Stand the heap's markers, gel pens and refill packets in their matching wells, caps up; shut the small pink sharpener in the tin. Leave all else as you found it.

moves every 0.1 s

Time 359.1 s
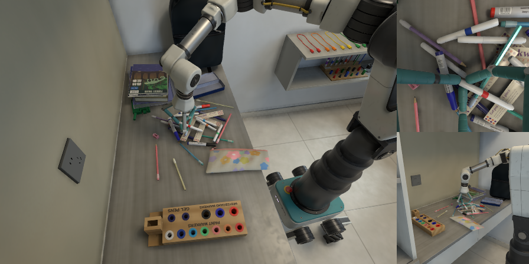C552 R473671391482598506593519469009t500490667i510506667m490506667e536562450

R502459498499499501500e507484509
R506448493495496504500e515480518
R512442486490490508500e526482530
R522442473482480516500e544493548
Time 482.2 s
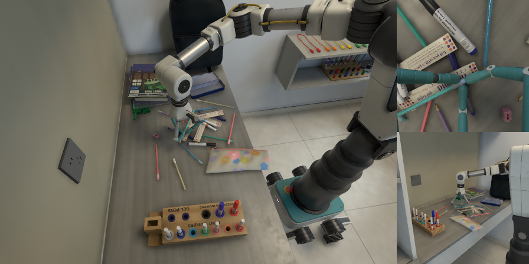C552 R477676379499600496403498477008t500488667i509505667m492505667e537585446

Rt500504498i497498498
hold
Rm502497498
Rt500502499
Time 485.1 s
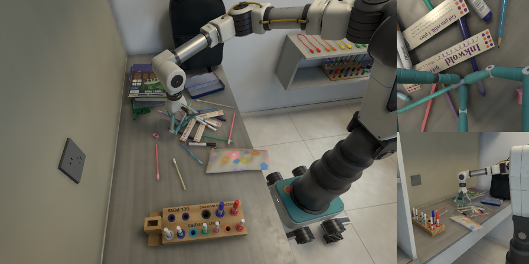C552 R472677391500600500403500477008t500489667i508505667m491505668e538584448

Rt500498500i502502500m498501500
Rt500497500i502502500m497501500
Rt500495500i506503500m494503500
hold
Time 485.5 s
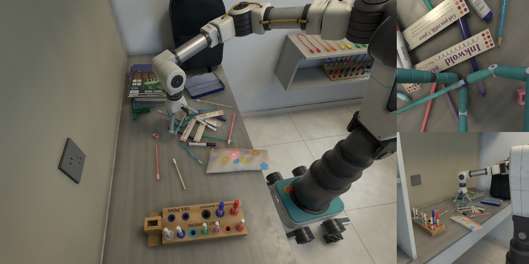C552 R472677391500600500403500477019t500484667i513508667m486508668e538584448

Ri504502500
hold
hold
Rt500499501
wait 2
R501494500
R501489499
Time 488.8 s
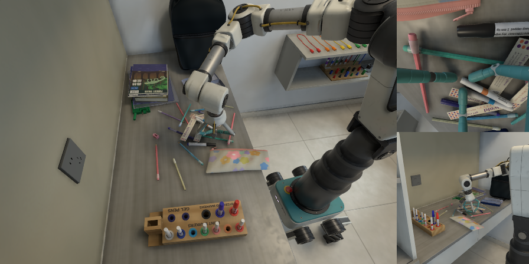C552 R512678388506596528418489556021t500483667i514509667m485508667e539586448

hold
R501500500
Rt500503500i498498500m502499500
Rt500505500i496497500m504498500
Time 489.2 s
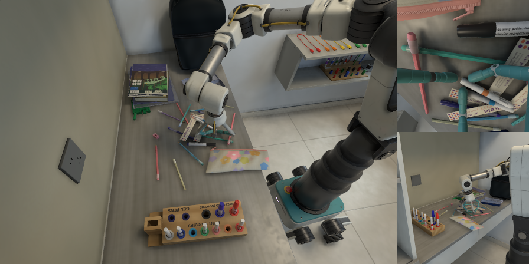C552 R512678388506596528418489556018t500485667i513508667m487508667e539586448

Rt500505500
Rt500505500i496498501m504498500
Rt500505500i496498501m504497500
Rt500505500i501500500m499500500
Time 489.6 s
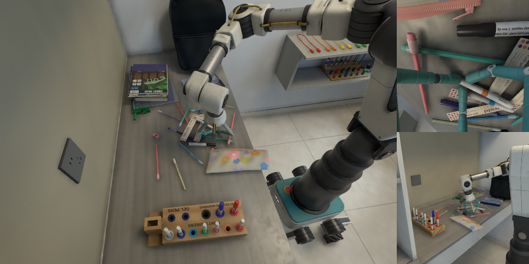C552 R512678388506596528418489556009t500491668i510506668m489506668e539586448

Rt500501499i498499499m503499498
Rt500501498i496498497m505498496
Ri497498498m504498498
Rt500502499i495497499m505498498
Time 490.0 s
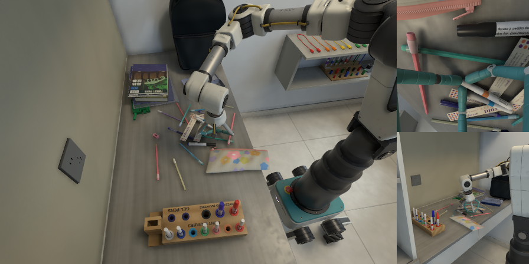C552 R512678388506596528418489556008t500492666i510505666m489505667e539587448

Ri495498499
hold
Rm506498498
hold
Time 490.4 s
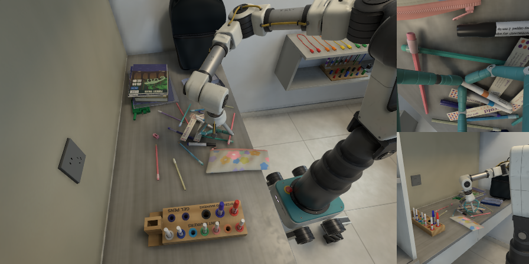C552 R512678388506596528418489556007t500493666i510505667m489505667e539586448

hold
hold
hold
R501496499
R501492499
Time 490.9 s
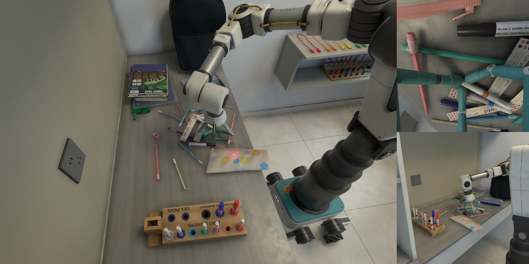C552 R512678388506596528418489556007t500493666i510505667m489505668e539586448

R501486499
R501482500
R501482500i495499497
R501485500
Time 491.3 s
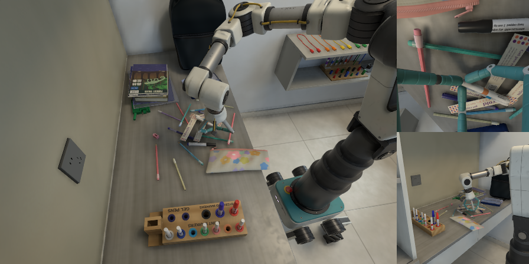C552 R512673388506596528418489556006t500493666i510505668m490505668e539585449

R501490499
Rm506499497
hold
Ri494499497
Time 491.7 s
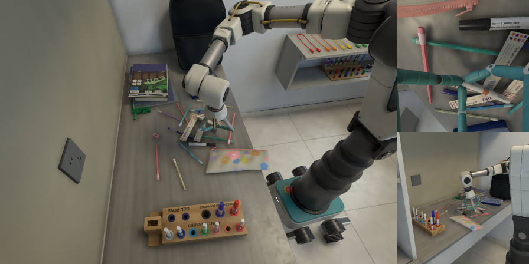C552 R512671388506596528418489556006t500493666i510505667m490505668e539584449

hold
Rt500500501
R501497499
R501493499
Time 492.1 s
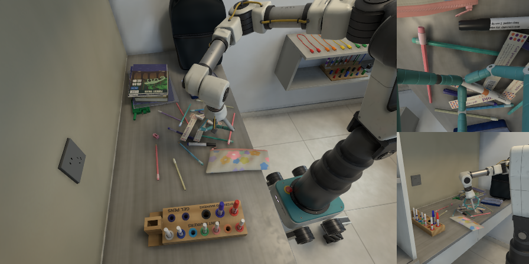C552 R512671388506596528418489556007t500493667i510505667m490505668e539584449

R501481499
R501465499
R501448496498501500500
R502435490495502500500
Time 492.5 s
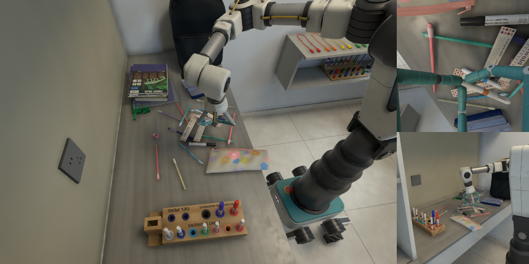C552 R512662388506596527418489556007t500493667i510505667m490505668e539581450

R502427477489506501500
R504424460482511501500e500477506
R505423442473516499500e500481504
R506425425465520497500
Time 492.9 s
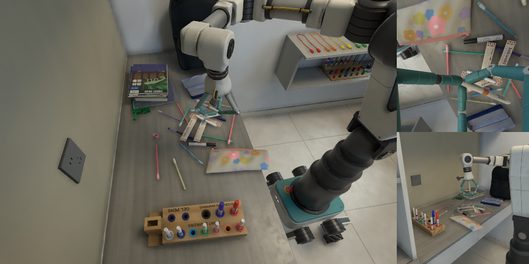C552 R512635372507600504426502568007t500493667i510505667m490505668e539573452

R506432415460522494500
R506444408457524492500
R506462406456524489500
R506480405456523486500e507535501
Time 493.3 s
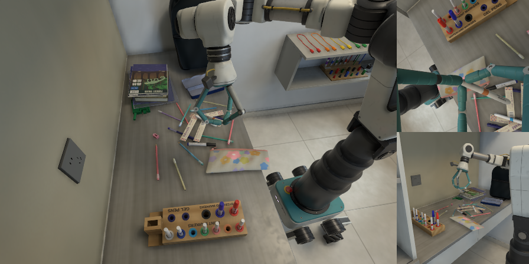C552 R514618339509589456448542574007t500493667i510505667m490505668e538575451

R507494406456521483500
R506502405456519481500
R506506405456517479500
R506508406457515478500i494500497
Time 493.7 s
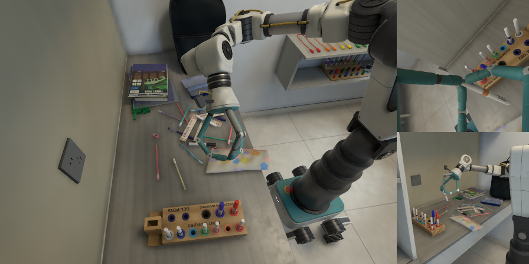C552 R515615306512556418474582552007t500493667i510505667m490505668e540591446

R506512414461512479500
R505516426467510481500
R503521445475507486500i494499497
R503525464483505491500t500499500
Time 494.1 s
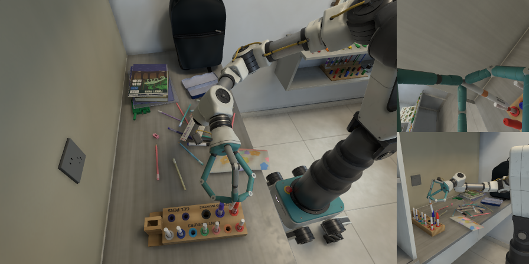C552 R516618282511521403496598520007t500493667i510505667m490505668e545617432

R502527480
R502527491t500502499i495498498m505499498
R502524496
R502518499
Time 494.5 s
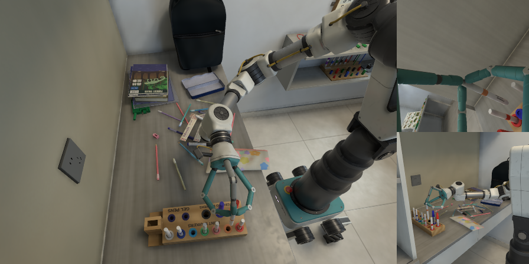C552 R516625278510515402499599515006t500494667i510505668m490505668e552628427

R502511499t500501499
R501504500500500500500
R501501499
hold
hold
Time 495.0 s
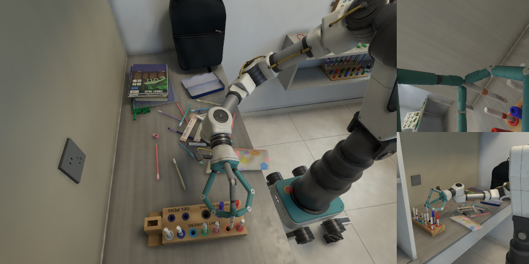C552 R516628278510515402499599515006t500494666i510505668m490505668e553629426

hold
R502501500
R502503500
R501507500501500501500m505499497
R501511499501500502500
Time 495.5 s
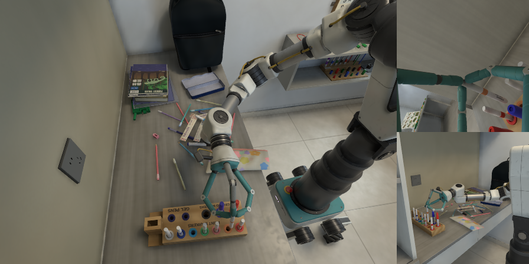C552 R516629279509515402499599515006t500494666i510505668m490504668e554630426

R501514499
R502516499501499502500
R501515500502499502500t500499500
R501515500502500503500m505499498
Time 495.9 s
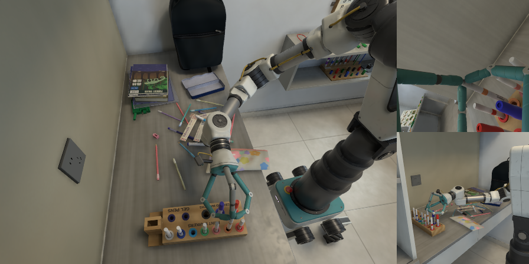C552 R516635279510517402497599517007t500493666i510505668m490504667e555631425

R502512500
R502508499t500502499
hold
hold
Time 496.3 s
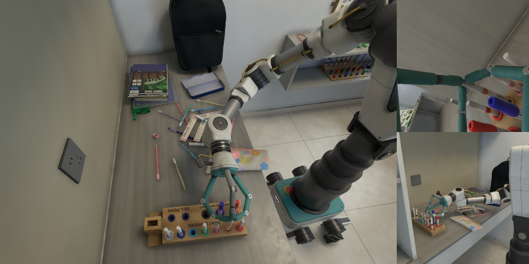C552 R516638279509518402495598517006t500494666i510504668m490504667e556632425

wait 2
R501500500501499500500
R500503500
R500505500
R501506500
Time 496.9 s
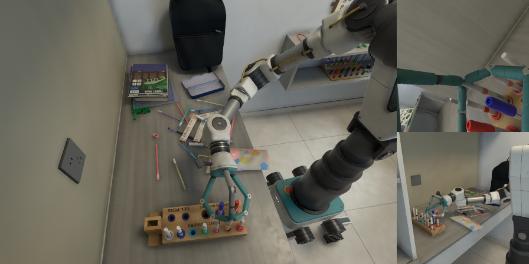C552 R516639279510518402495598518006t500494666i510504668m490504667e556632425

R501506500
R501505499500500501500
R501506499
R501506499
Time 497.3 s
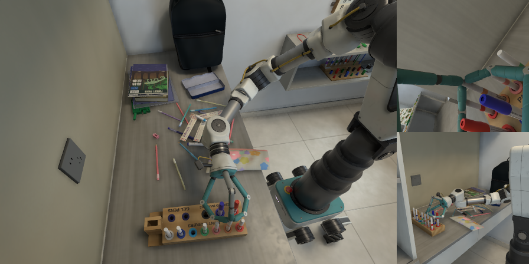C552 R516641279510518402495598518006t500494666i510505668m490504667e557633424

R501506500
R501506500
R501506499
R501506499
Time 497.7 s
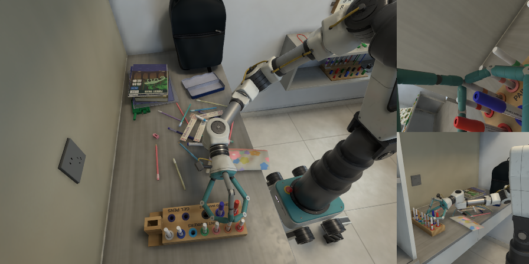C552 R516643279510518402494598518006t500494666i510505668m490504667e558634424

R501506499
R501506499
R502504499t500501500i497499499m503500499
R501502499t500499500i499500500m501500500
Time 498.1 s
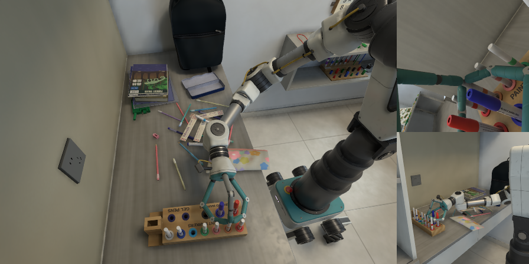C552 R516645279510518402494598518006t500494666i510505668m490504667e559635423

Ri501500500m499500500
R501500500t500498500i502501500m498501500
Rt500498500i503501500m497502500
Rt500494500i504503500m496503500
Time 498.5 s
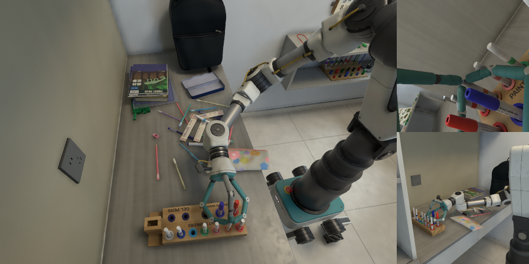C552 R516646279510518402494598518009t500492666i511505668m488505668e559635423

Rt500492501m497503500
R501499499
Ri501501500
Rt500499501
hold
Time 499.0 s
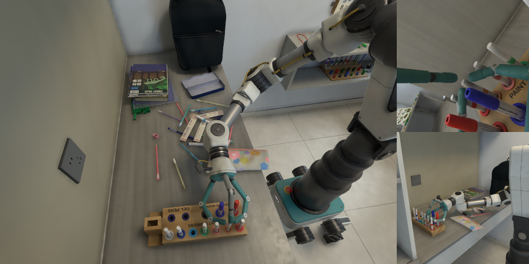C552 R516646279510518402494598518021t500483668i515508668m485508668e559635423

Rt500499500
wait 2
R501495499
R501489499
R501481500e490490506
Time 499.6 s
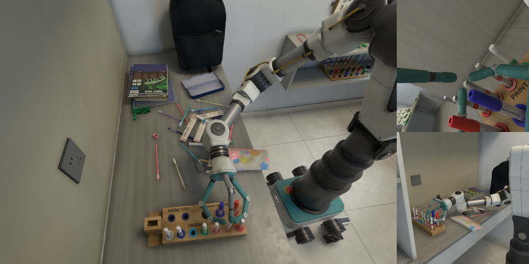C552 R516645279510518402494598518022t500483667i515508668m485508668e559635423

R501474501501500500500
R500470507503500500500
R498470516506500500500
R494476533511500501500
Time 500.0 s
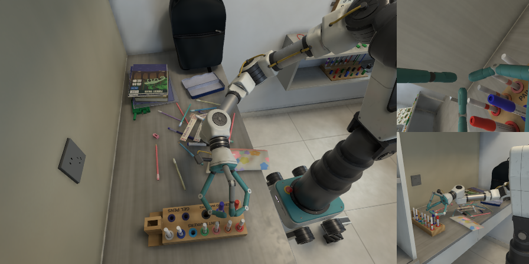C552 R515636282510522403495597522022t500483667i515508668m485508668e553628428

R490483552517500502500t500499500i501501499m499501499
R485488573524500502500
R482491589530501502500m499501500
R479491600535501503500
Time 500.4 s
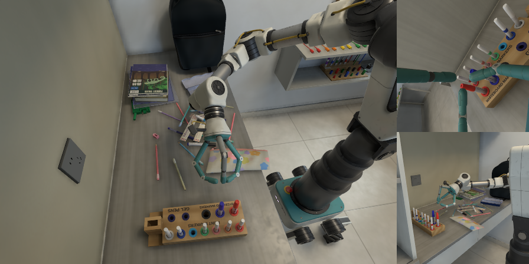C552 R510634306508547412493588547024t500482667i516509667m484509667e548609445

R478492605537501503500
R478492606538502503500
R478494606538502503500
R478494606538502503500
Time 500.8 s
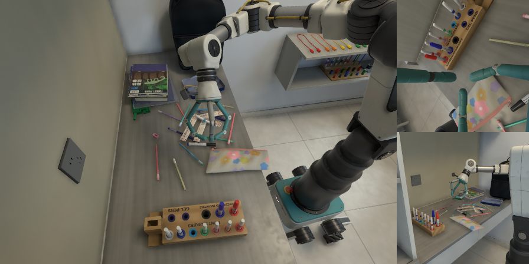C552 R504634339505576435492565575024t500482667i516509667m484509667e550587460

R478498605538502503500e507461518
R478511604538502504500e508469515
R478527601537502504500
R481543591533502503500
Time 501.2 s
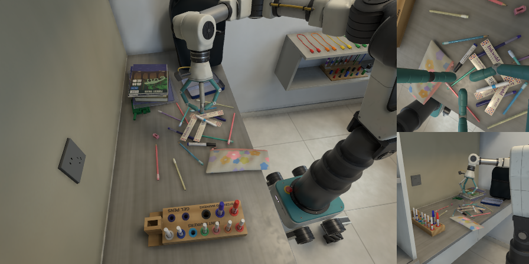C552 R497638376500596471493529595024t500482667i516509667m484509667e553576465

R483553578529501503500
R488558558522501502500
R493557540516500502500
R497546522
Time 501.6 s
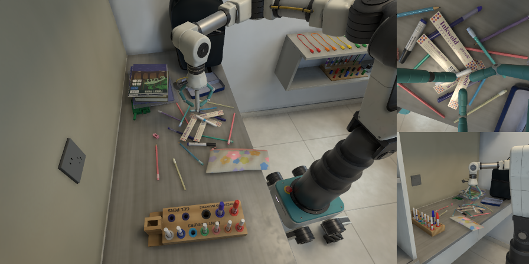C552 R492659401498600499494501600024t500482667i516509667m484509667e554578466

R500532510505500501500
R501516502
hold
R501501498500500501500
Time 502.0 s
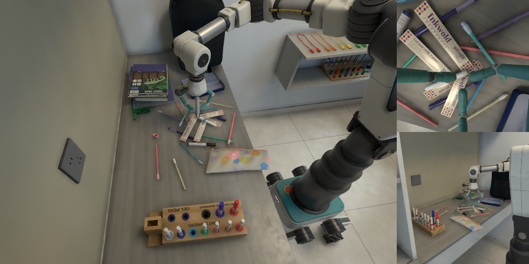C552 R492665403498600502494498600024t500482667i516509667m484509667e554580466

hold
hold
hold
R501499500501501501500
R502501500501502503500
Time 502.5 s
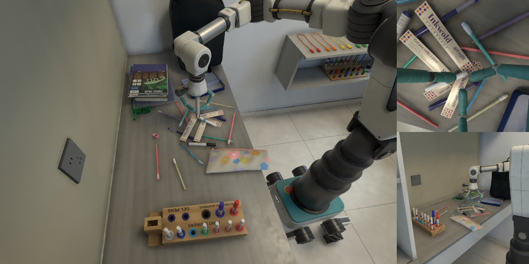C552 R492665403497600502495498600024t500482667i516509667m484509667e554580466

R502506501502503505500
R503510501503503506500
R503514501503503507500
R502517501503503506500
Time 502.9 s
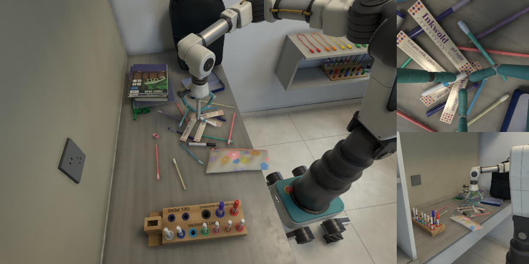C552 R491668403491599505498495600024t500482667i516509667m484509667e555580466

R501518501
R500517501
R500513500
R500508500
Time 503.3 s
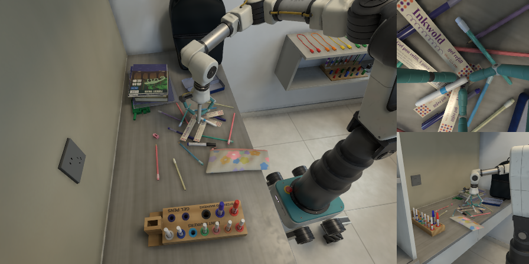C552 R491674404488599507500493600024t500482667i516509667m484509667e555582466

R500503500500500501500
hold
R501499499
Rt500503500i498499500m502499500
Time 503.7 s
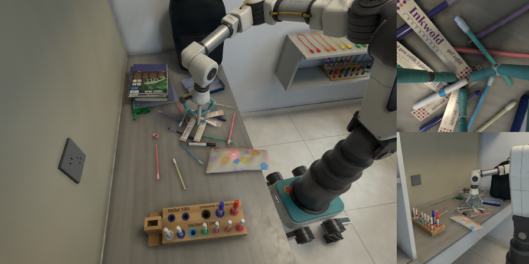C552 R491676404487599507500493600024t500482667i516509667m484509667e555583466

Rt500505500i496498500m504498500
Rt500505500m504498500
Rt500505500i496498500m504498500
Rt500505500i496498500m504497500
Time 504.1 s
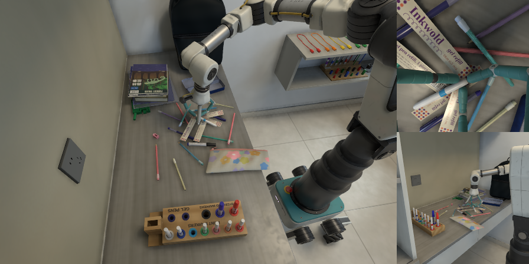C552 R491676404487599507500493600015t500487667i513507667m487507667e555583466

Rt500505500i496498500m504497500
Rt500501500i500499500m501499499
Rt500502498i497498498m504498497
Rm505497496
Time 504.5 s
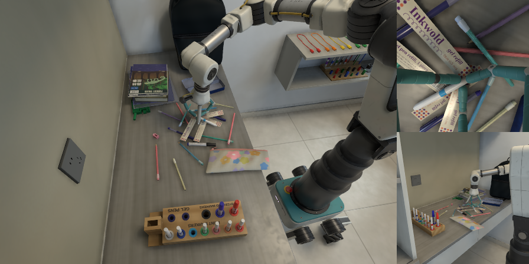C552 R491675404487599507500493600011t500490668i511506667m489507668e555583466

hold
Rm503497498
hold
hold
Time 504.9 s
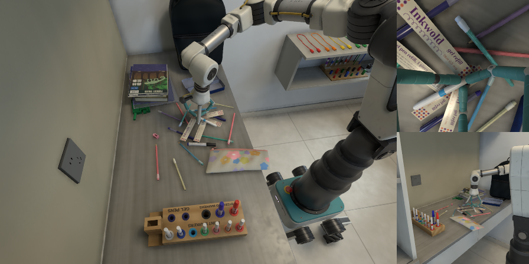C552 R491675404487599507500493600010t500490667i510506667m489507668e555583466

R501494499
R501488499i498499499
R501472499
R501457498500499501500
